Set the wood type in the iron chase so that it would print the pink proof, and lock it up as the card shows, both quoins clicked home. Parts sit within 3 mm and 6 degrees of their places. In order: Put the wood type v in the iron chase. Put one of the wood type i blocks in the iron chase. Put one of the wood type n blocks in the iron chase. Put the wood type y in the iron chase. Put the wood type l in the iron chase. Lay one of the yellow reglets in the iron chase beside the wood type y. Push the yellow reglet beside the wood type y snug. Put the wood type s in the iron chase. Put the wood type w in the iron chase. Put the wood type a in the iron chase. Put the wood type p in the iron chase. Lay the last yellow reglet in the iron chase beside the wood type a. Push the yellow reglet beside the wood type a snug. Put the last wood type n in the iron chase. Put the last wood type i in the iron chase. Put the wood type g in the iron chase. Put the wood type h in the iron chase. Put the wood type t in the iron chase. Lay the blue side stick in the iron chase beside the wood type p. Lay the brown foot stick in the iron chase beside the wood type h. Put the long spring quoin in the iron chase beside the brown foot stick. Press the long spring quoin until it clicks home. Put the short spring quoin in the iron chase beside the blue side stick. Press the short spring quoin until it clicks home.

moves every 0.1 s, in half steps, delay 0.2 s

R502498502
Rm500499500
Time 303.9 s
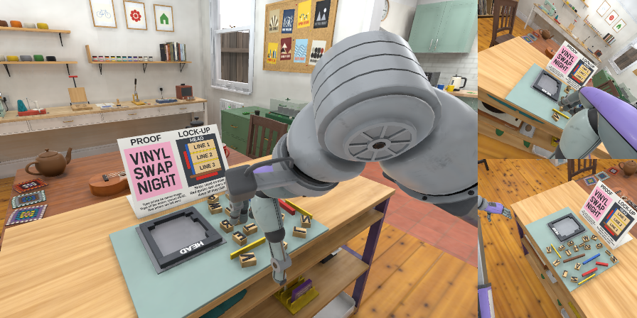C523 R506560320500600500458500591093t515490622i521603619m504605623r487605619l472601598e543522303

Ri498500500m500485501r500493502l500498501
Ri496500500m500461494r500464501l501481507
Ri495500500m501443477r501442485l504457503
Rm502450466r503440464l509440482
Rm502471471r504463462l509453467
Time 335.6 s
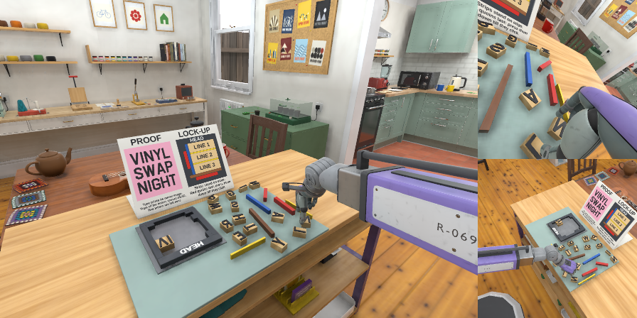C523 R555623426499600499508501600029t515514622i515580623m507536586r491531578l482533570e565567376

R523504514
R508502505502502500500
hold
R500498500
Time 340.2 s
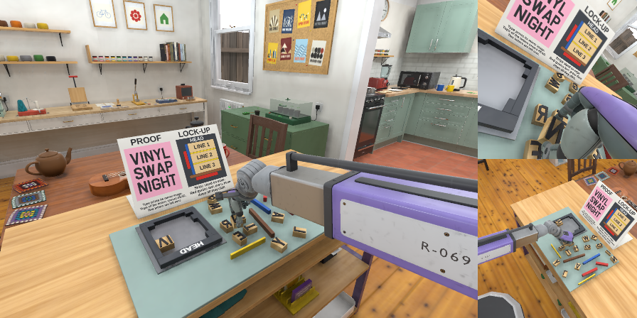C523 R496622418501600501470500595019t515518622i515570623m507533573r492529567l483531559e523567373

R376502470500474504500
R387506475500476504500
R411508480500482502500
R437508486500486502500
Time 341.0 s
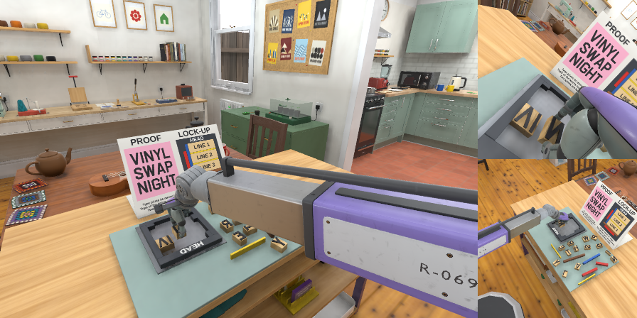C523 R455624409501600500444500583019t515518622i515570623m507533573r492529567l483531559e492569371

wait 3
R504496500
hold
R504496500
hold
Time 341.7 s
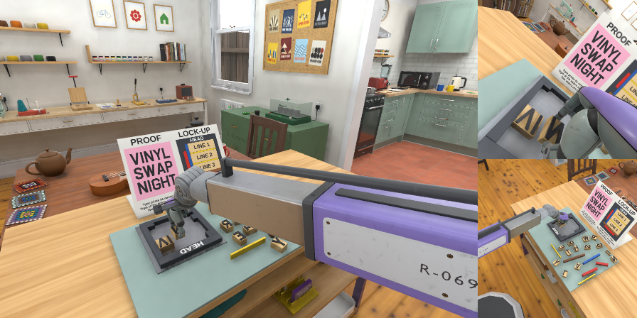C523 R455625409500600500443500582019t515518622i515570623m507533573r492529567l483531559e492570371

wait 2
R500508502
R498520504500502502500
R498528504
R500526500
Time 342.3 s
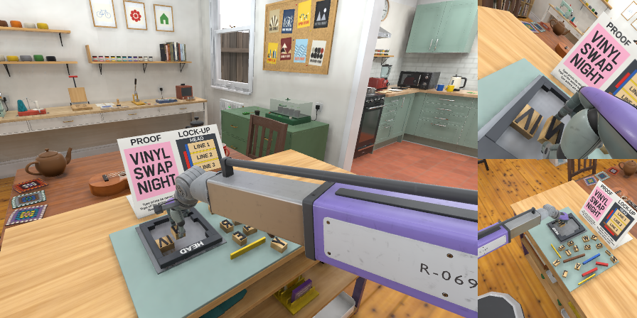C523 R455625409500600500443500582019t515518622i515570623m507533573r492529567l483531559e492570372

R502520498
R500510496
R498504496
R498500496
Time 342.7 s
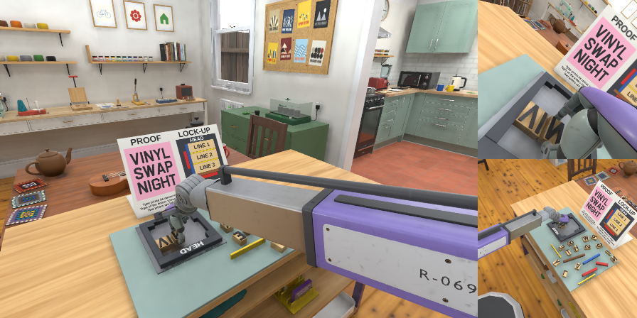C523 R454631409500600500444500583019t515518622i515570623m507533573r492529567l483531559e492575372

R500500498
hold
hold
hold
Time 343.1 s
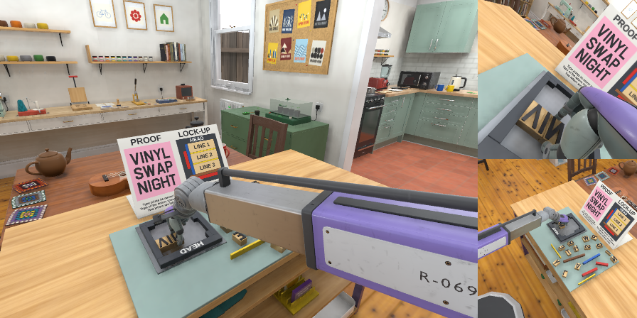C523 R454632409500600500444500583019t515518622i515570623m507533573r492529567l483531559e491576372

R500498498t500504499i500496499
Rt501500500i500499500r500500501
Rt500499500i500501500r500500501
Rr500500499
Rt500499500i500501500r500500499
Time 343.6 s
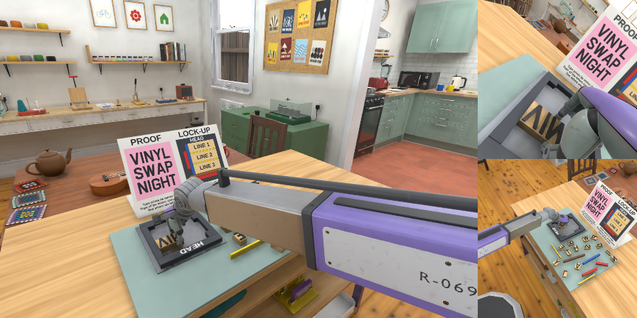C523 R453632409500600500444500583020t515517622i515571623m507533573r492529567l483531559e491576371

Rt500499500i500501500
Rt500495500i500505500m500500501r499500500
R504494498t500495500i500509500m500501503r500500503l500500502
R506474496t500497500m500500507r500500505l499501508
R514456495500508500500t500501500i500504500m499503510r500500505
R541450493498540500500
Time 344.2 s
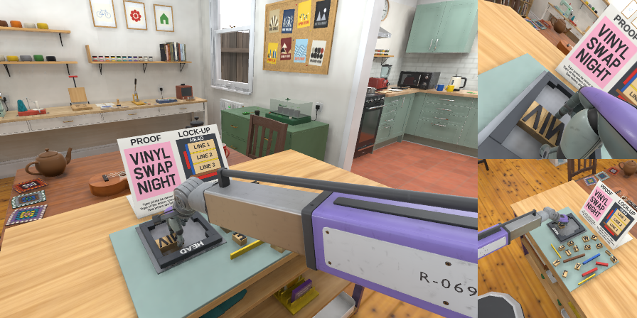C523 R453632409500600500444500583027t515512622i515577623m507533574r492528568l483531559e491576371

R569456492496572500500t500502500m499503506r499501503
R589472492498594498500l500501502
R597488492498602498500t500501500m500501502r500501502l500501502
R597496492498604498500r500501502l500501502
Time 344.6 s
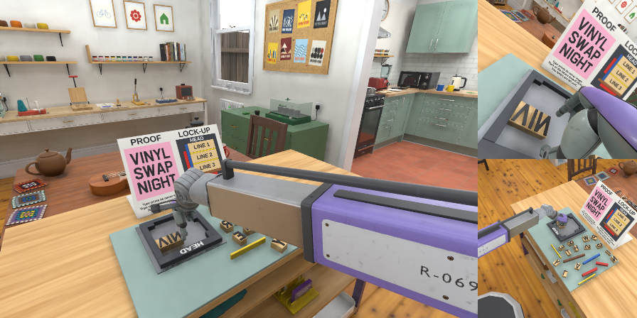C523 R461624407499600498466501594030t515513622i515581623m506535584r492529574l482531567e493568367

R599498492496606498500m500500501r500501502
R599498492496606498500l501500501
R599498492498604498500r500501501l501500501
R601498492498606500500
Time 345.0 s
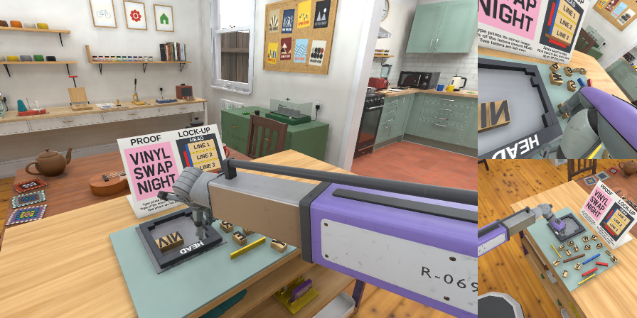C523 R480622406497600497537504593030t515514622i515581623m506536586r492530577l481532569e494567364

R599498490496604500500l500500501
R599500490496606500500l500500501
R599500490496606500500
R599500490498606502500l500500501
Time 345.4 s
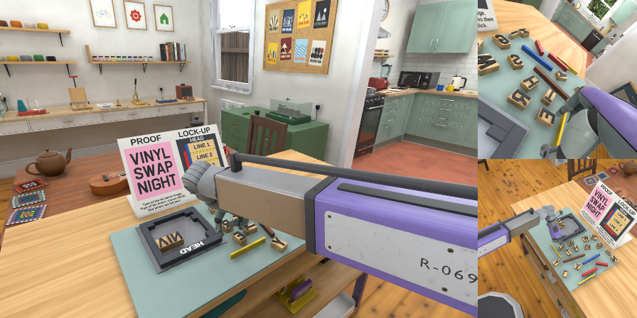C523 R499622404494600499589506545029t515514622i515581623m506536587r492531578l482532569e497566372

R597500490498602502500
R589506492498594502500
R575514493498580500500
R559514494498560500500
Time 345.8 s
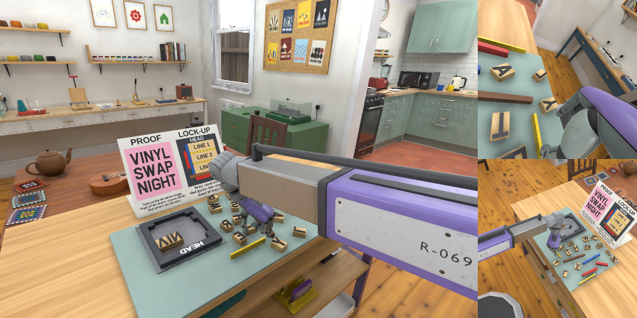C523 R519622402492600503596508473029t515514622i515581623m506536587r492531578l482532570e510566385

R538510496498540500500
R520504499
R508502499500506500500
hold
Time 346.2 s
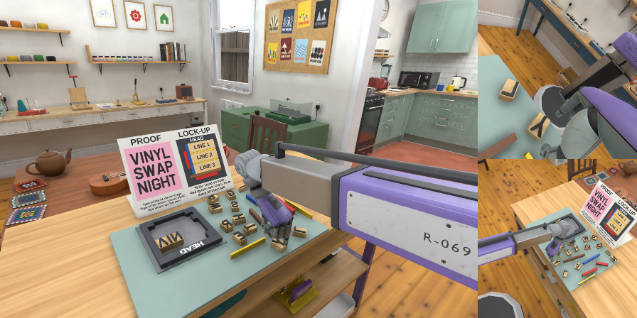C523 R530625401494600506576509435029t515514622i515581623m506536587r492531578l482532570e523568393

hold
R504500502
R509512509
R515526515500502500500
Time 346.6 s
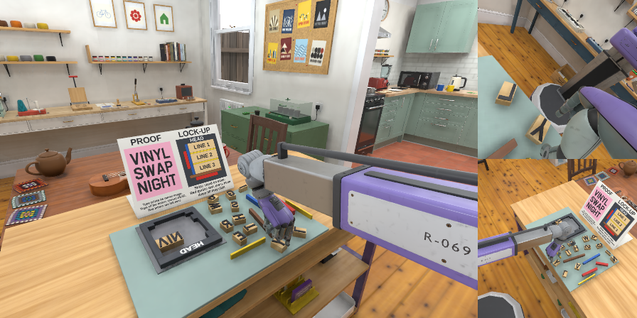C523 R531625401494600506574509433029t515514622i515581623m506536587r492531578l482532570e524568393

R513532513
R508530505
R502522500
R502514498
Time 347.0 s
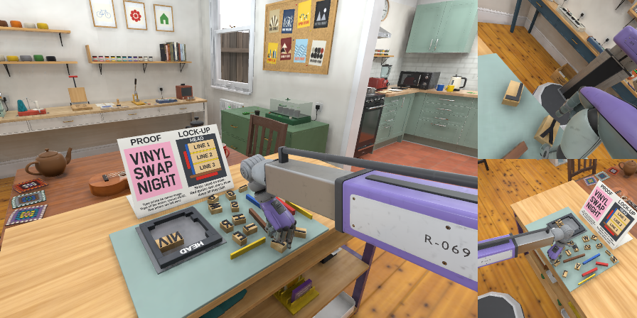C523 R533631404494600506573508432029t515514622i515581623m506536587r492531578l482532570e526572396

hold
R502502498
hold
hold
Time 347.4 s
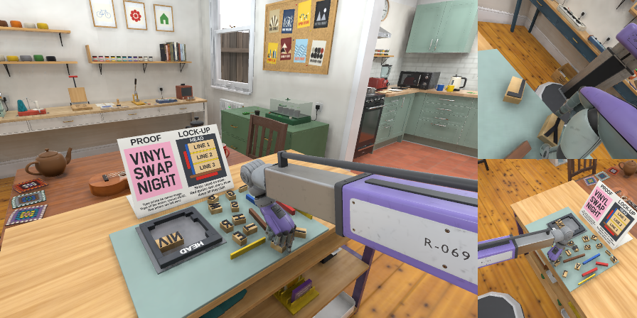C523 R533633403494600506573508432029t515514622i515581623m506536587r492531578l482532570e526575396

hold
Rt500503500i500501500
R502500500t500506500i500497500
Rt500509500i500493500
Rt500509500i500492500
Ri500493500
Rt500495499i500493499
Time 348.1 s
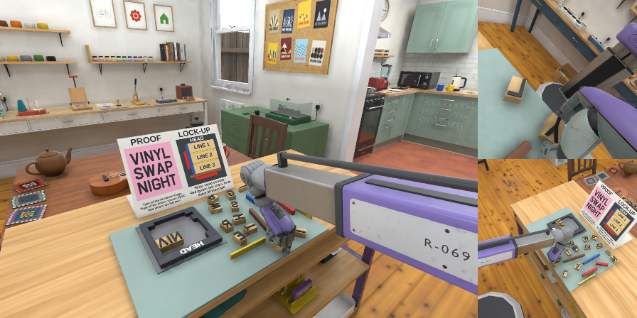C523 R533634404494600506573508432022t515519622i515578623m506536587r492531578l482532570e526576396

Rt500500499i501488499m500499497r500499497l501500498
R502488498t501503498m500498496r500499496l502499496
R502468498t501508498m500498496r500499496
R488450501500484500500t501509498i501493499m501498496r500499496l501499496
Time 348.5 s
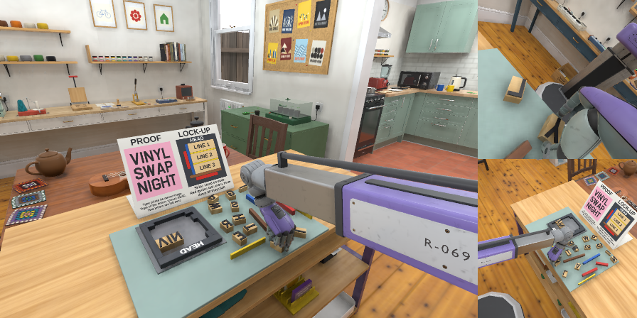C523 R533634404494600506573508432021t515517622i515571623m506536586r492531578l482532570e526576396

R462440506500454500500m501498496r500499496l501499496
R437450510500424500500i500492499m500499496r500499496l501499496
R419472511500404500500t500507499m500499496r500499496l501500497
R413492512500396500500m500499496r500499496l501500498
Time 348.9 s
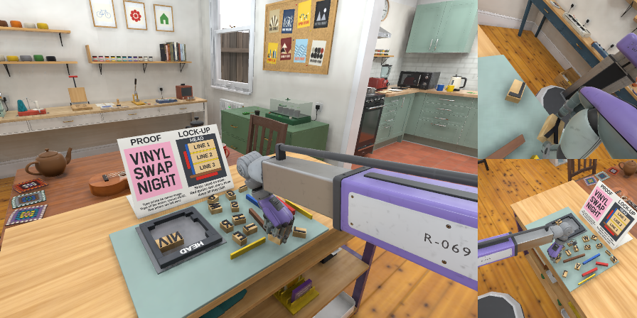C523 R530625404493600505582508443019t515518621i516571623m507533581r492530573l483531564e522569394

R411498512500396500500
R411498512502394502500m500500497r500500496l500501498
R411500512502392502500
R411500512502392502500
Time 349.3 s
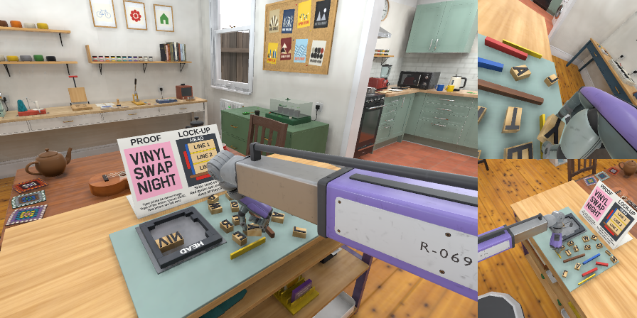C523 R513622407492600498599508508019t515518622i515571623m507532576r492529569l484530561e506566382

R411500512502394502500m500500498r500500497
R411498512502392502500
R411498510502392502500
R411498510500392504500
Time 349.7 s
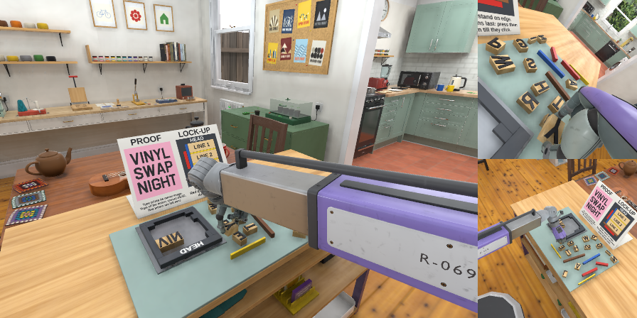C523 R494622409495600493567509574019t515518622i515571623m507533574r492529567l483531559e499566372

R411500510500394504500
R415504513502400504500
R425508511502410504500
R441512508500428504500
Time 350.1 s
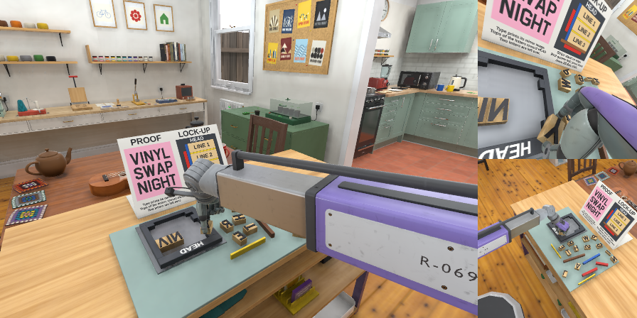C523 R476622411502600490498510599019t515518622i515571623m507533573r492529566l483531558e497565371

R457510507500448504500
R478508505500470504500
R492502501500486504500
hold
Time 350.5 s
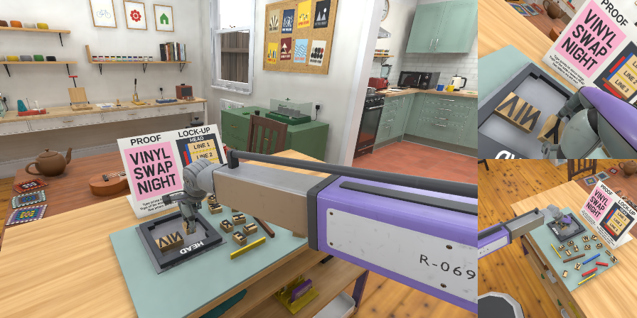C523 R462624413506600493449509585019t515518622i515571623m507533573r492529566l483531558e495567377

hold
hold
R502510500500498504500
R502522502500496506500
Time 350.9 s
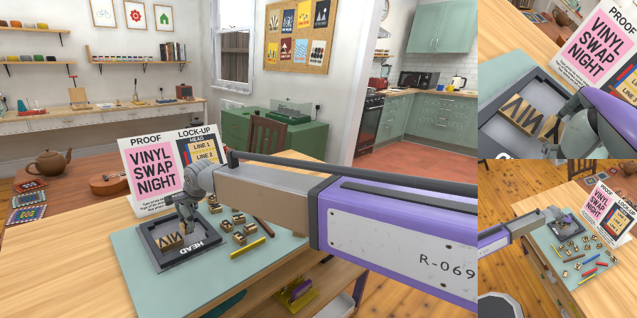C523 R461625413505600493443509582019t515518622i515571623m507533573r492529566l483531558e495568379

R502528502
R502526500
R500520498500500502500
R500512498
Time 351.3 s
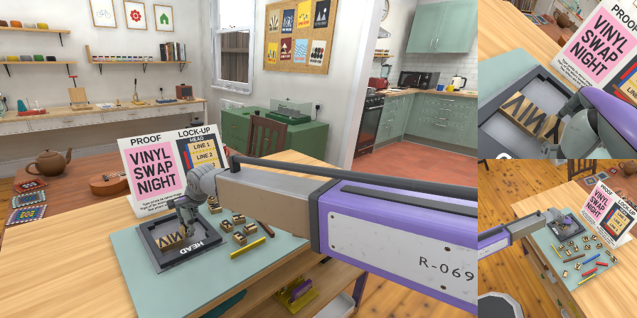C523 R461629414503600493442508581019t515518622i515571623m507533573r492529566l483531558e496572379

R498504498
R498500496
hold
hold
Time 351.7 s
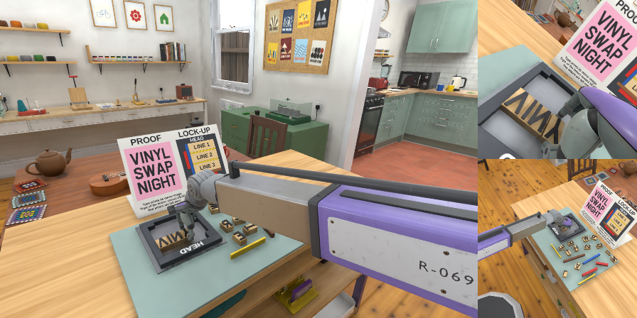C523 R460632414502600493442507581019t515518622i515571623m507533573r492529566l483531558e496575379

hold
R500498498t500504500i501496500r500500499
R500500498t500501500i500501500r500500499
Rt500499500r499500500
Rr499500500
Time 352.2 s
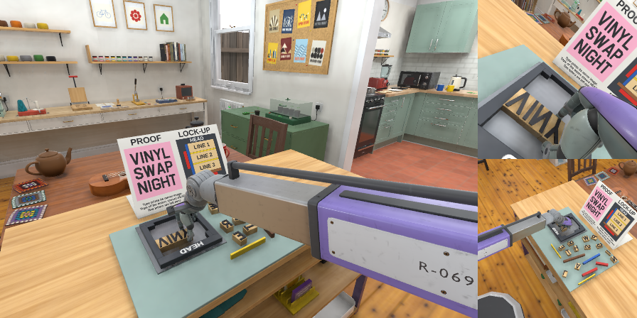C523 R460632413502600493442507581019t515518622i515571623m507533573r492529566l483531558e496575379

Rt500499500i500501500r500500499
Rt500499500r500500499
Rt500495500i500505500m500500501r501500500l500500501
R504490500t501500500i500501500m500500503r500500502l500500502
R506470498t500498500i500505500m500501503r500500503l499501504
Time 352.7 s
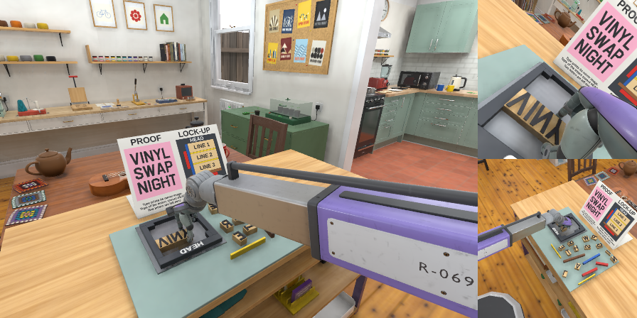C523 R460633413502600493442507581022t515516622i515573623m507533573r492529566l483531558e495575379

R520452497500496500500t500496500i500507500m500500507r499500503l500500507
R558446502502488500500t500492500i500510499m500500507r499500503l500501505
R596454506502480500500t500494500m499500506r499501503l500500506
R622472510502476502500t500498500m499501503r500501503l500500505
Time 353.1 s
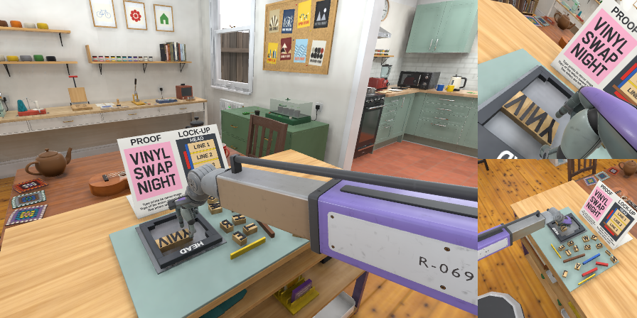C523 R462627413502600493440507580030t515511622i515580623m507533579r492529570l482531563e497571379

R632490510502474502500t500501500m500501503r500501503
R633498513502474500500t500502500m500501502r500501503l501501503
R637498513502472500500m500501502r500501503
R635498513502472502500m500501501l500501502
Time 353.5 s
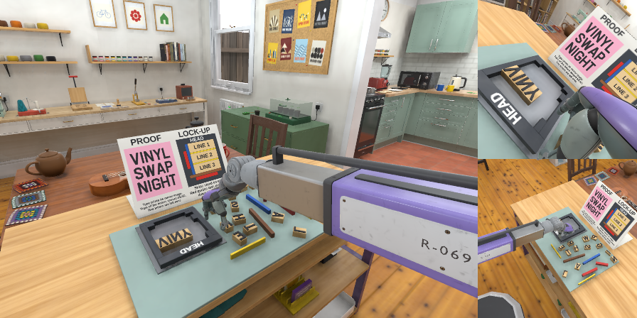C523 R486622415502600495427505568036t515508622i515586623m507533584r492530575l482531568e519566380

R638498511502472502500m500502501
R636498511502474500500m500502501
R636500511502472500500m500502502
R633502513502472500500
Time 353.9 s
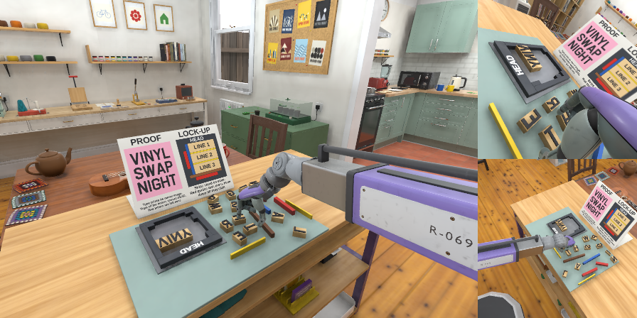C523 R514622418501600498415502553036t515509622i515586623m506535585r492531578l482532570e546566384

R629504512502474502500
R620508512500476500500
R598512508500480500500
R570510506500486500500
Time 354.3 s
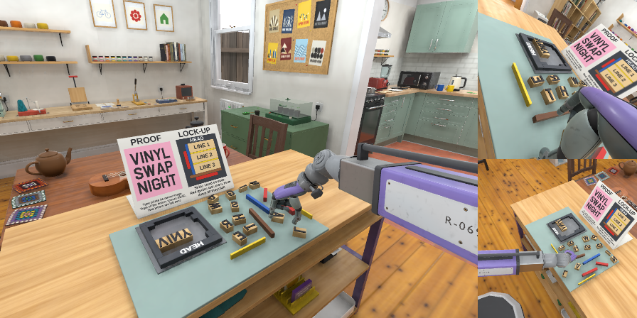C523 R540622420500600500407500537037t515509622i515586623m507536587r492531578l482532570e570567389

R544508503500492500500
R520504501
R506500500498498498500
hold
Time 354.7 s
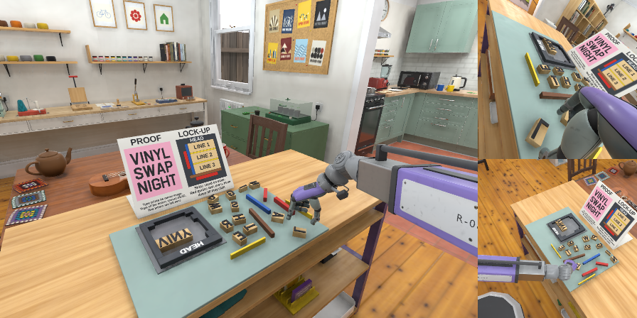C523 R553625421499600501404499528037t515509622i515586623m507537587r492531578l482532570e584569392

hold
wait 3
R498500498
hold
hold
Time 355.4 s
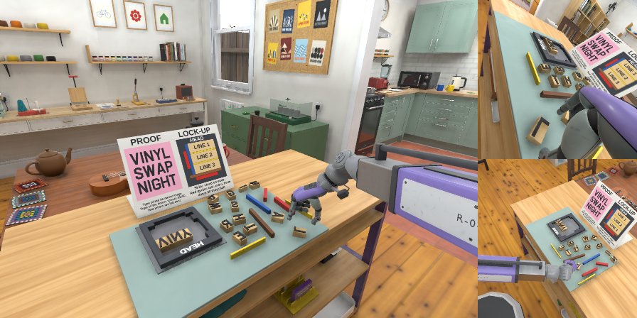C523 R553625421500600500404500528037t515509622i515586623m507537587r492531578l482532570e584569393

hold
R499514488t500502500i500497500
R497528480t500505500i500493500
R497534482t500509500i500490500
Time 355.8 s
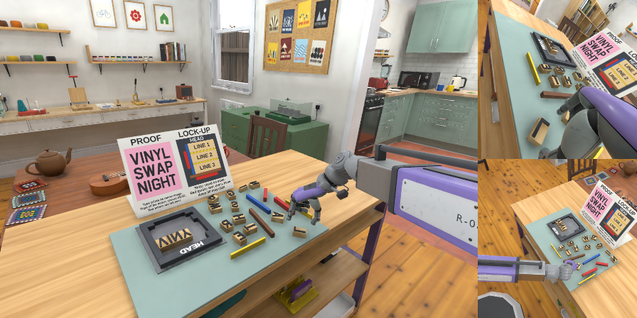C523 R553625421500600500404500528037t515509622i515586623m507537587r492531578l482532570e584569393

R499532492t500510500i500490500
R500522498i500494500
R500514500t500505500i500496500
R500506500t500494500i500499500
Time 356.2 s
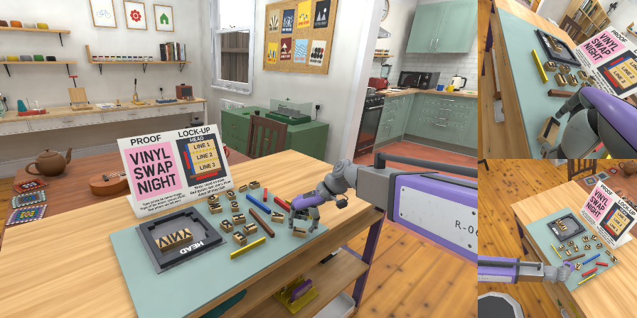C523 R552631418500600500404500528024t515517622i515576623m507537587r492531578l482532570e583575390

Rt500498499i501494499m500499498r500500498l501500499
Rt501502499i501493499m500498496r500499496l502499496
R502498498t501505499i501492499m500498496r500499496
Rt500506500i500495500m500498496r500499496l502499496
